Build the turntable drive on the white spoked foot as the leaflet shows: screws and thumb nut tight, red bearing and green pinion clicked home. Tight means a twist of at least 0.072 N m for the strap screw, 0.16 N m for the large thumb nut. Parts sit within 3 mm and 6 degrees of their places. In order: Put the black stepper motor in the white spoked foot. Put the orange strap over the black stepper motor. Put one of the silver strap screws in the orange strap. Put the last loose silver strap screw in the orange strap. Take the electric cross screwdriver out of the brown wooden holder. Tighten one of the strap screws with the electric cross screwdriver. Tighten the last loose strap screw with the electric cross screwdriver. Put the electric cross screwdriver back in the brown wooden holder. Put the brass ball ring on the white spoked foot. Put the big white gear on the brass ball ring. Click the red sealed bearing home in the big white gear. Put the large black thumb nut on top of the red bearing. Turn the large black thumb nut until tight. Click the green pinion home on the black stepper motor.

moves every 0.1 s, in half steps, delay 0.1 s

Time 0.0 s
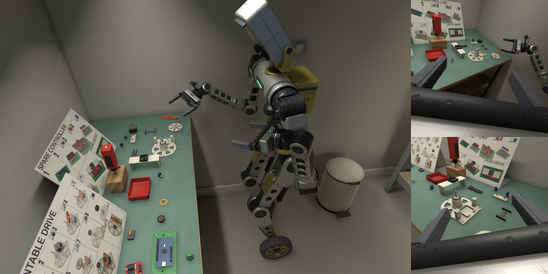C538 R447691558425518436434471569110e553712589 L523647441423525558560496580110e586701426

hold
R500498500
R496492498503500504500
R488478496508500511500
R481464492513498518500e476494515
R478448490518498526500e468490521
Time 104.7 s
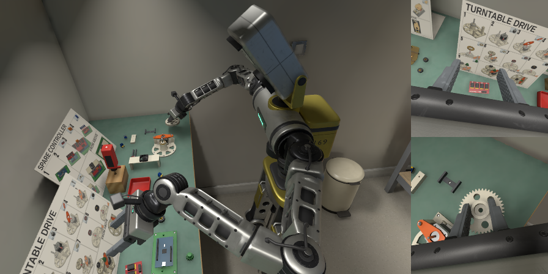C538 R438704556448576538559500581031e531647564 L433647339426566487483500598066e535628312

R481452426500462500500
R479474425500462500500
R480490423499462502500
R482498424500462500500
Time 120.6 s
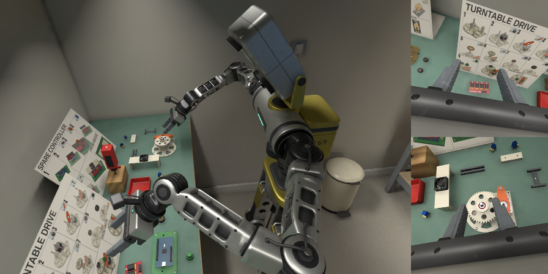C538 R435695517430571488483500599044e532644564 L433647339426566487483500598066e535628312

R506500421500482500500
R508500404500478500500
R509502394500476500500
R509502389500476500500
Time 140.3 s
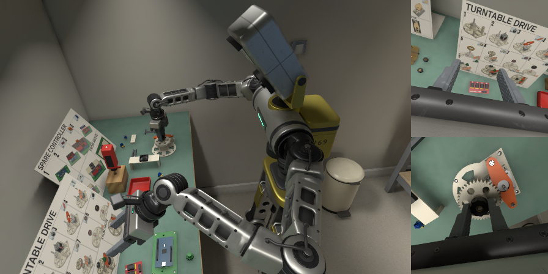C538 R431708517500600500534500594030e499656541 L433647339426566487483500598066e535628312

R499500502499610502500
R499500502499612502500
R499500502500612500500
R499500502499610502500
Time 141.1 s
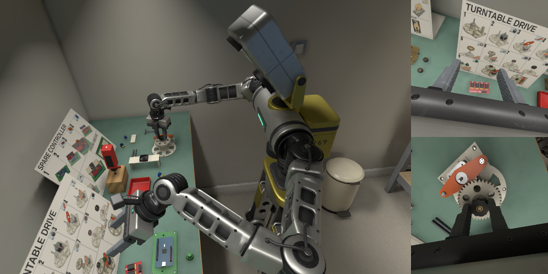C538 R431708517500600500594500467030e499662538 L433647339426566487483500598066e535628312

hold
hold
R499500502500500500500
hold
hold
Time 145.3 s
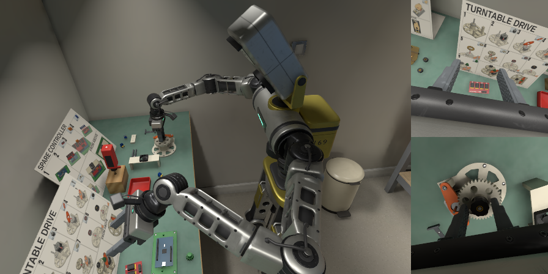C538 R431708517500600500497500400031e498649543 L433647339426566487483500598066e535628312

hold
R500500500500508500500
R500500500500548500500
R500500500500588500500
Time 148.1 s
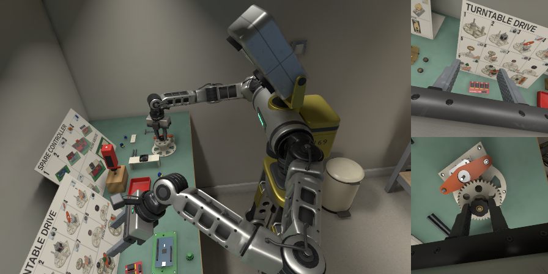C538 R431709517500600500594500467031e499660539 L433647339426566487483500598066e535628312

R499500502500564500500
hold
R499500502500504500500
hold
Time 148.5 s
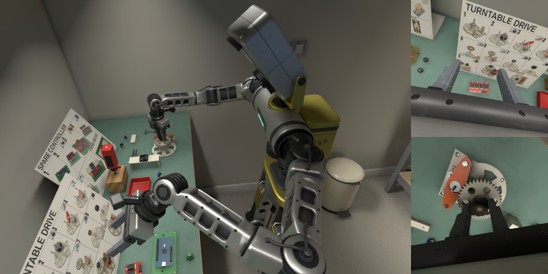C538 R431709517500600500575500433031e499663537 L433647339426566487483500598066e535628312

hold
R499500502500498500514
R499500502500498500509
hold
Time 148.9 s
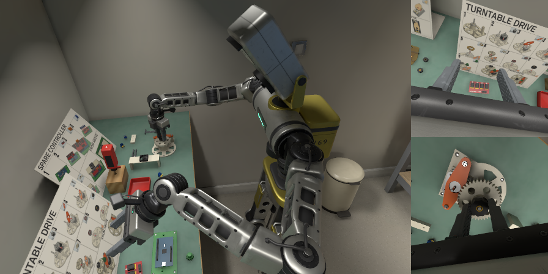C538 R431709517500600500574500433031e499663537 L433647339426566487483500598066e535628312

hold
R501500498499492502500
R501500498499454502500
R500500500500412500500
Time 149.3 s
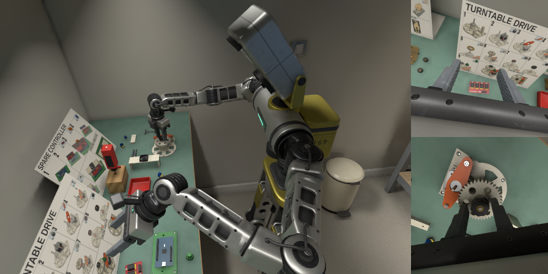C538 R431709517499600500579500438040e499663538 L433647339426566487483500598066e535628312

R500500500503394499500
R500500500502390501500
R500500500500390500500
R500500500500390500500
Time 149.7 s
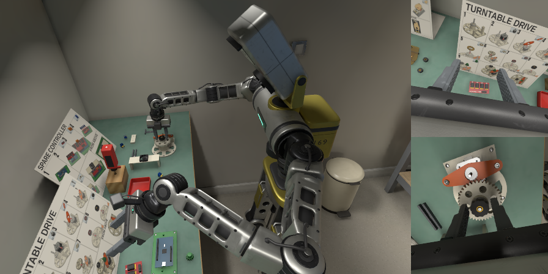C538 R430709517499600500599501512040e499660539 L433647339426566487483500598066e535628312

R500500500500388500500
R500500500500388500500
R500500500500390500500
R500500500500390500500
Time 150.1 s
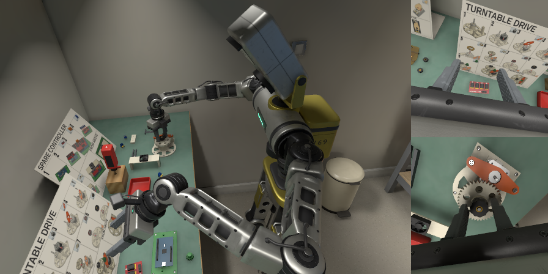C538 R431709517500600500557500582040e499657541 L433647339426566487483500598066e535628312

R500500500502390501500
R500500500502390501500
R500498500500390500500
R500500500500390500500
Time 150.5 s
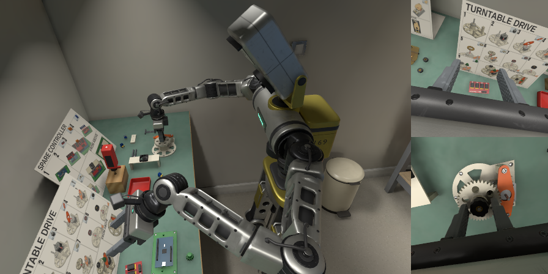C538 R431709517499600500488500599040e499655542 L433647339426566487483500598066e535628312

R500502500500390500500
R500500500500388500500
R500498500500388500500
R500500500500390500500
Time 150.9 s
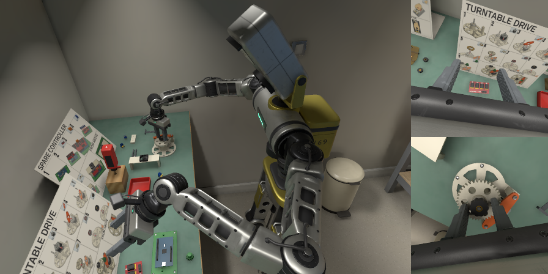C538 R431709517499600500413500549040e498653543 L433647339426566487483500598066e535628312

R500500500502390501500
R500500500502390501500
R500500500501390498500
R500500500501390498500
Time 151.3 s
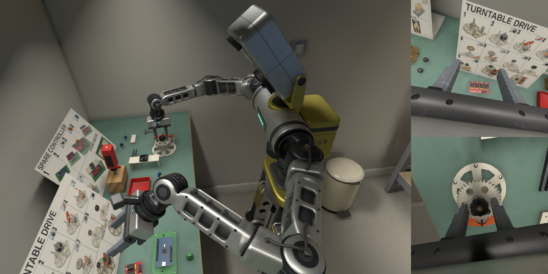C538 R431709517499600500402499479040e498651543 L433647339426566487483500598066e535628312

R500500500500390500500
R500500500500390500500
R500500500500388500500
R500500500500396500500
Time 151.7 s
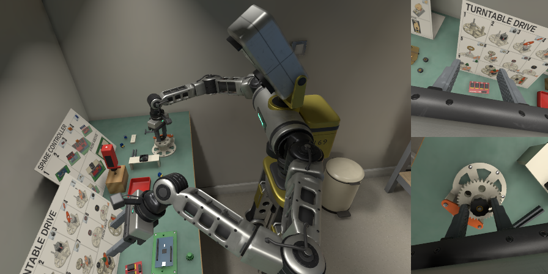C538 R431709517500600500459500409040e498650543 L433647339426566487483500598066e535628312

R500500500500436500500
R500500500500478500500
R500500500
R500500500500500500460
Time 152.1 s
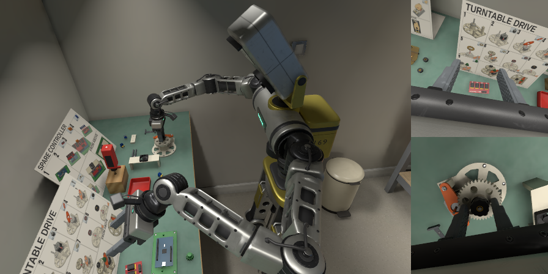C538 R431709517500600500497500400040e498649544 L433647339426566487483500598066e535628312

hold
hold
hold
R499500502500508500500
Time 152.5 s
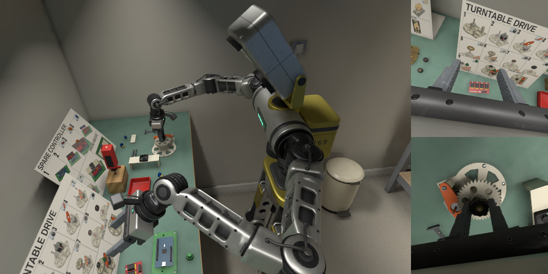C538 R431709517500600500497500400031e498649544 L433647339426566487483500598066e535628312

R499500502500546500500
R499500502500588500500
R499500502500608500500
R499500502500610500500
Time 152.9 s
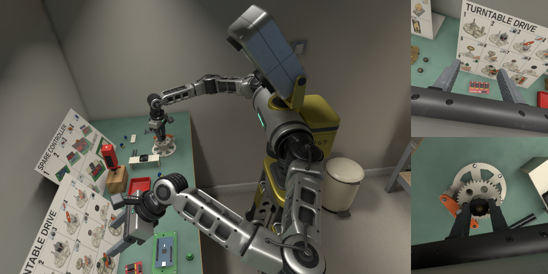C538 R431709517500600500454500411031e498650543 L433647339426566487483500598066e535628312

R499500502500610500500
R499500502500612500500
R499500502500612500500
R499500502500610500500
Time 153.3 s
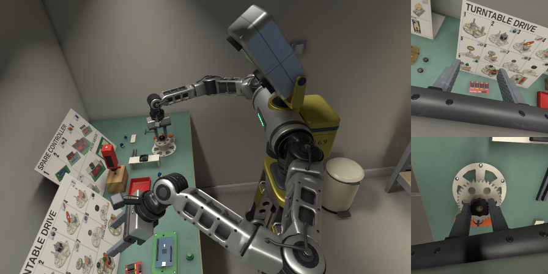C538 R431709517500600500403500474031e498651543 L433647339426566487483500598066e535628312

R499500502500610500500
R499500502499612502500
R499500502499612502500e504514497
R499500502500610500500
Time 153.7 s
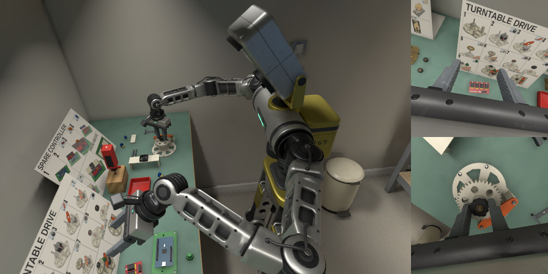C538 R431709517500600500416500554031e498652543 L433647339426566487483500598066e535628312

R499500502500610500500
R499500502500610500500
R499500502500612500500
R499500502499612502500
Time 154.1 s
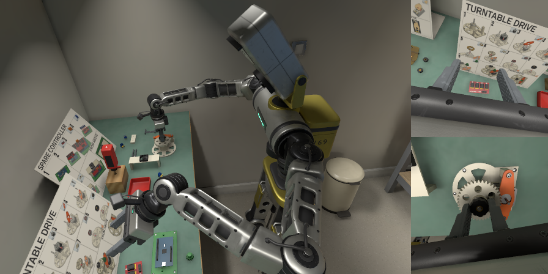C538 R431709517500600500482500598031e498655542 L433647339426566487483500598066e535628312

R499500502499610502500
R499500502500610500500
R499500502498612499500
R499500502499612502500
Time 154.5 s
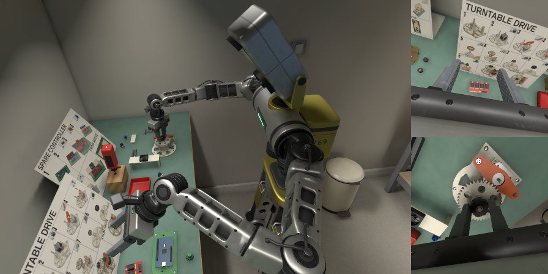C538 R431709517500600500561500579031e499657541 L433647339426566487483500598066e535628312

R499500502500610500500
R499500502500610500500
R499500502499612502500
R499500502500612500500
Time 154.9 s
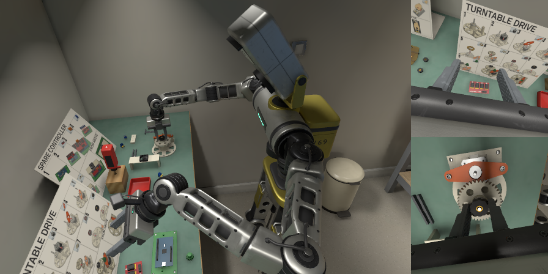C538 R431709517500600500600500508031e499659540 L433647339426566487483500598066e535628312

R499500502500610500500
R499500502500602500500e503518490
R499500502500564500500
R499500502500524500500
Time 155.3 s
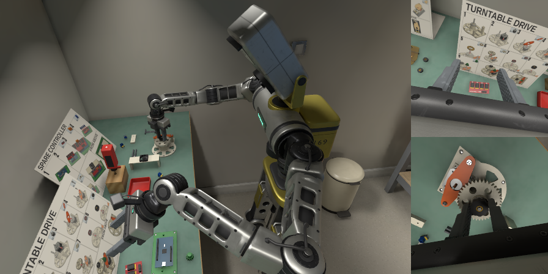C538 R431709517500600500577500437031e499662538 L433647339426566487483500598066e535628312

hold
hold
R499500502500500500514
R499500502500500500509
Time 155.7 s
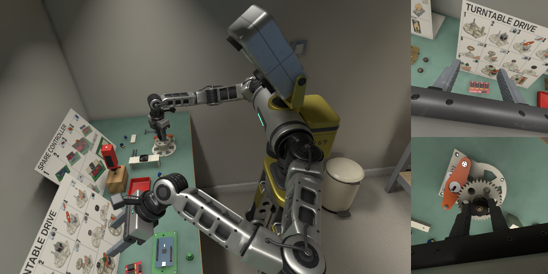C538 R431709517500600500574500433031e499663538 L433647339426566487483500598066e535628312

R500500500500498500500
hold
R501500498500492500500
R500500500500454500500
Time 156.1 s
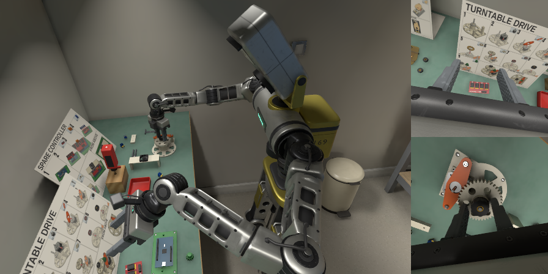C538 R430709517500600500574500433040e499663538 L433647339426566487483500598066e535628312

R500500500500412500500
R500500500500392500500
R500500500500390500500
R500500500502390501500
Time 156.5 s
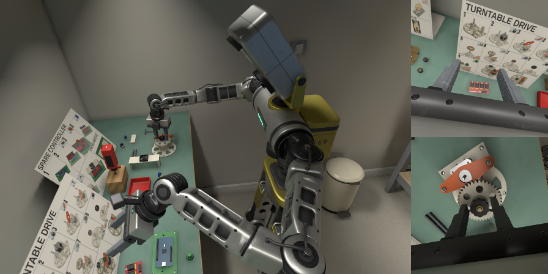C538 R431709517500600500600500492040e499661539 L433647339426566487483500598066e535628312

R500500500500390500500
R500500500500390500500
R500498500500390500500
R500500500500388500500
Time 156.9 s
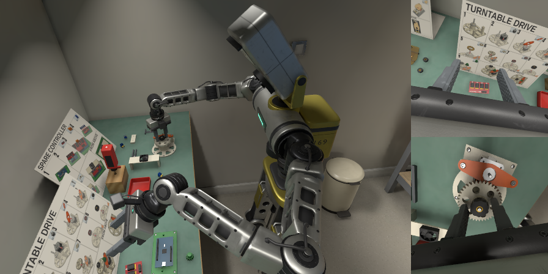C538 R431709517500600500573500568040e499658540 L433647339426566487483500598066e535628312

R498500499500388500500
R500500500500390500500
R500500500500390500500
R500500500500390500500
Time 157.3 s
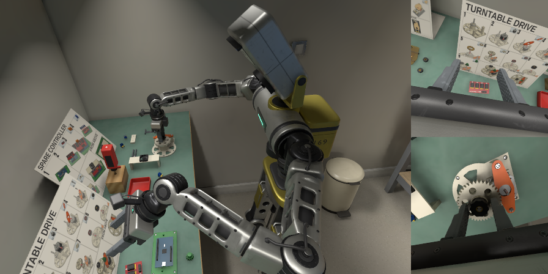C538 R431709517500600500499500600040e498656541 L433647339426566487483500598066e535628312

R500500500500390500500
R500500500500390500500
R500500500500388500500
R500500500500388500500
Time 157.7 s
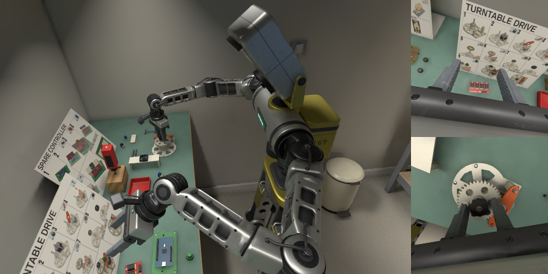C538 R430709517500600500425500567040e498653542 L433647339426566487483500598066e535628312

R500500500500390500500
R500498500500390500500
R500500500500390500500
R500500500500390500500
